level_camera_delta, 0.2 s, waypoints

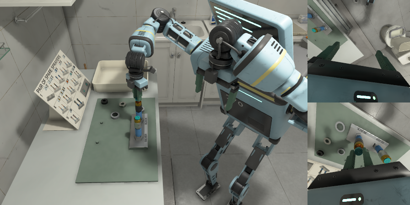R -83 715 898, -1 100 -1, 65 0 -76, 23. L 189 462 580, 0 100 0, 66 0 -75, 110. Base. Camera 912, 0 64 77, 100 0 0

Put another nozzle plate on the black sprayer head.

R501505501501500499497 L500500500 B500500500
